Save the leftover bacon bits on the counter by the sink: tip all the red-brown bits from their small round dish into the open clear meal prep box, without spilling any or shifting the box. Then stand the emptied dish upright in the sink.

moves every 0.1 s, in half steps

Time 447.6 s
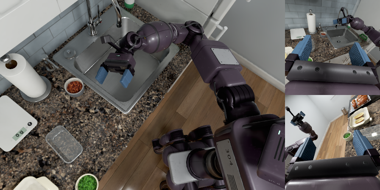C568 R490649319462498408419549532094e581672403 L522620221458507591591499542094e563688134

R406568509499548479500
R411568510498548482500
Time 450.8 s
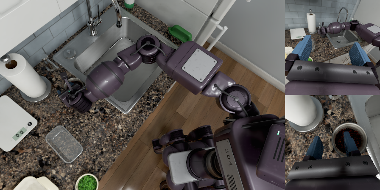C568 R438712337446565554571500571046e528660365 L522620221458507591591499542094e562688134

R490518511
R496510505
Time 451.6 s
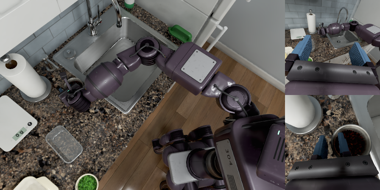C568 R436714338446564554571500571022e528662365 L522620221458507591591499542094e562688134

hold
hold
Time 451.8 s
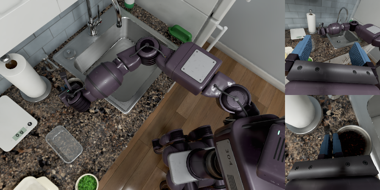C568 R436714338446564554571500571007e528662365 L522620221458507591591499542094e562688134

hold
hold
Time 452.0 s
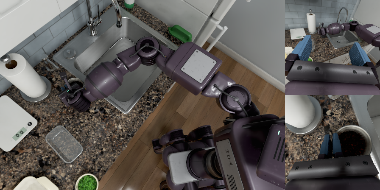C568 R436714338446565554571500571007e528662365 L522620221458507591591499542094e562688134

R500498500
R499486498
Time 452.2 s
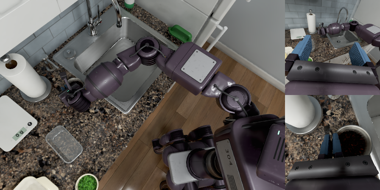C568 R437714338446565554571500571007e528662365 L522620221458507591591499542094e562688134

R500468496
R499442487e497468499
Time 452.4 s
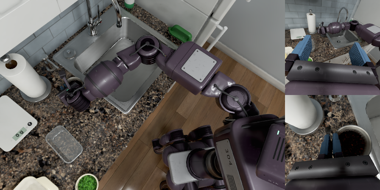C568 R436710337446565554571500571007e528660365 L522620221458507591591499542094e562688134

R500428474e493462493
R499430458
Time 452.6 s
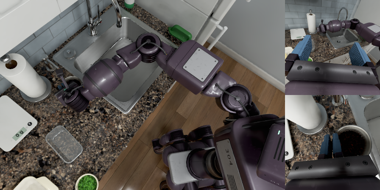C568 R436702334446564554571500571007e527656365 L522620221458507591591499542094e563688134

R500444448
R499462451
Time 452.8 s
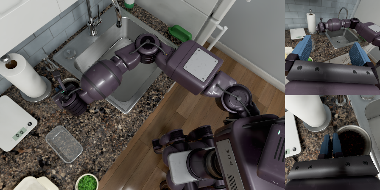C568 R436696328446565554571500571007e525654362 L522620221458507591591499542094e563688134

R499476462
R500488481
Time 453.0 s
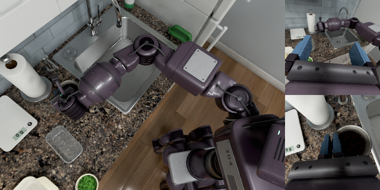C568 R436694325446564554571500571007e524653360 L522620221458507591591499542094e563688134

R500496493
hold
hold
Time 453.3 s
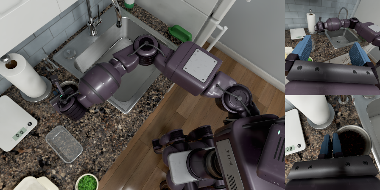C568 R436694324446565554571500571007e524653359 L522620221458507591591499542094e563688134

R499498487499500503500
R495498470496500505500
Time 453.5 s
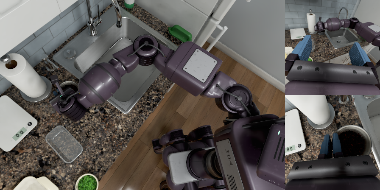C568 R436694323445564554571501571007e523653359 L522620221458507591591499542094e563688134

R492496443491502508500
R488494422485504514500
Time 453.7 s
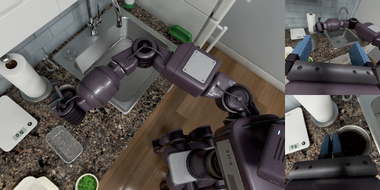C568 R435694318444564552571505570007e522654356 L522620221458507591591499542094e563688134

R485490407482504516500
R484486405480504517500
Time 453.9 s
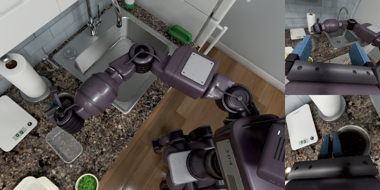C568 R434693308441564549572515568007e519656350 L522620221458507591591499542094e563688134

R486482404479506519500
R486480404480506520500e481502441
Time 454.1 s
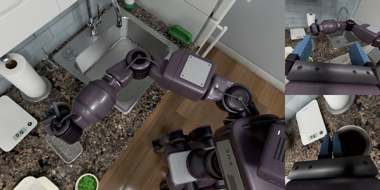C568 R432691298437564545572525565007e517657344 L522620221458507591591499542094e563688134

R489478405478504521500
R490476407475504523500
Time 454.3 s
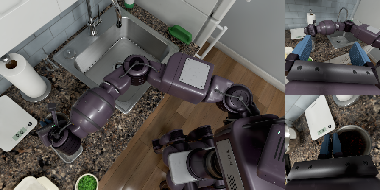C568 R431689288433562541570536561007e515657338 L522620221458507591591499542094e563688134

R492478414475506523500
R492480422475506523500
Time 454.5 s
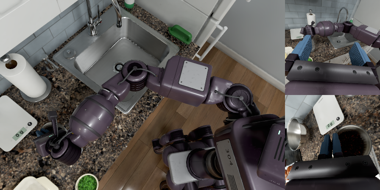C568 R430687278428560536568548555007e514658332 L522620221458507591591499542094e563688134

R497482436473506525500
R501484454473506525500
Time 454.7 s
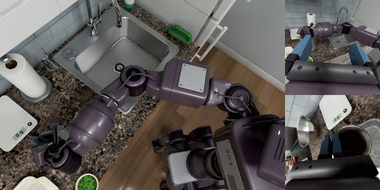C568 R429685271424556532565559548007e513660328 L522620221458507591591499542094e563688134

R505490475473506525500
R507492493473506525500
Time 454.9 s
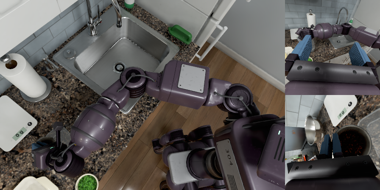C568 R430684268420552529560570540007e513662328 L522620221458507591591499542094e563688134

R512494507475506523500
R514496515475506523500
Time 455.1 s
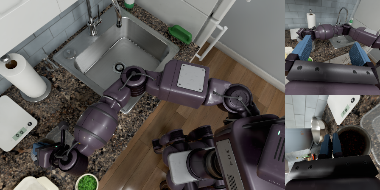C568 R431683268416548526554578531007e514664331 L522620221458507591591499542094e563688134

R516498518474506526500
R515502519473506525500e512520537
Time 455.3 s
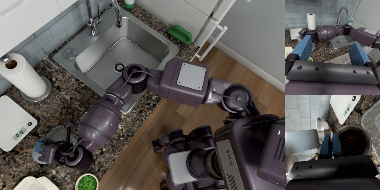C568 R433683270412542523547586522006e516667336 L522620221458507591591499542094e563688134

R515502519475506523500
R516502518475506523500
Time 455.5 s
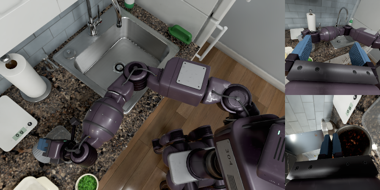C568 R434683272409536521539591512006e517669339 L522620221458507591591499542094e563688134

R517506515476506522500
R514508515480506520500
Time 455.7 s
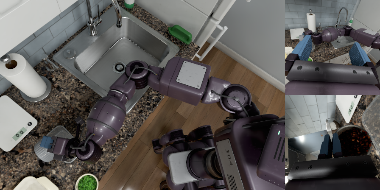C568 R436684274407530520531595502006e519672342 L522620221458507591591499542094e563688134

R513508513481504519500
R513506513480504517500
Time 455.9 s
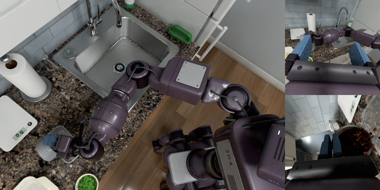C568 R437685275405525520525597495006e520675344 L522620221458507591591499542094e563688134

R514506515480504517500
R515506512480504517500
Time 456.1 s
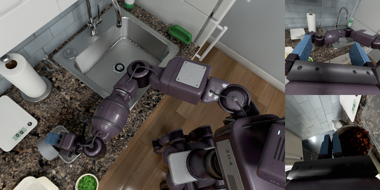C568 R439685277404520520518598487006e522677346 L522620221458507591591499542094e563688134

R515506512480506517500
R513504513480506517500
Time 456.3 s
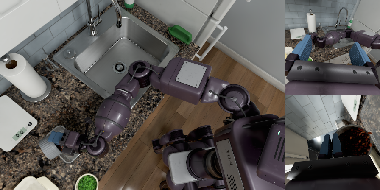C568 R440686278403516520512597480006e523680348 L522620221458507591591499542094e563688134

R514502510481504519500
R515504512481504519500
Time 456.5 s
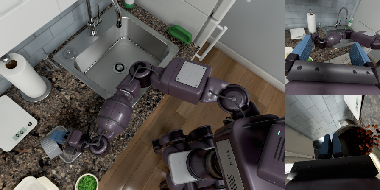C568 R442687280403511521505596473006e524683349 L522620221458507591591499542094e563688134

R514504510480504517500e510518508
R514506510479504519500e512518507
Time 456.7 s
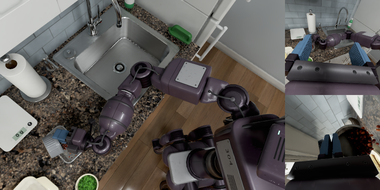C568 R443687281403506522498594466006e526685350 L522620221458507591591499542094e563688134

R515506512478506521500
R518508512476506522500
